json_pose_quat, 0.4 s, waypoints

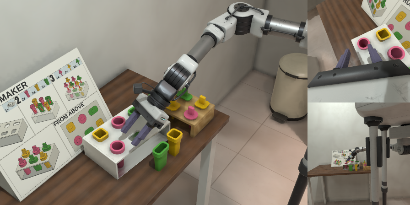R 304 719 132, -12 72 -68, 98 18 1, 53. Base. Camera -527 980 998, 71 -29 -65, -38 -92 -1
{"arm": {"position": [0.304, 0.719, 0.132], "rotation": [0.304, -0.588, -0.704, -0.259], "gripper": 0.053}, "base": [0.000, 0.000, 0.000]}

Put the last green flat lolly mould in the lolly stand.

{"arm": {"position": [0.271, 0.628, 0.120], "rotation": [0.337, -0.464, -0.794, -0.201]}}
